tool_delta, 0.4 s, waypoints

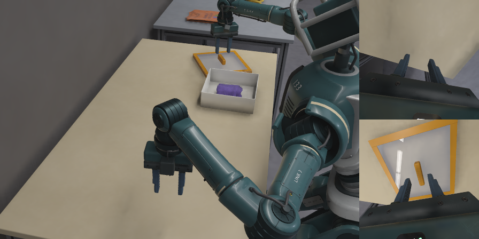R 211 746 1707, 1 100 0, -97 1 -23, 42. L -9 688 747, 0 100 0, 99 0 -11, 46. Base. Camera 818, 1 55 84, 100 -3 0

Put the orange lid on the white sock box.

R500500538500500501500 L500500500 B500500500
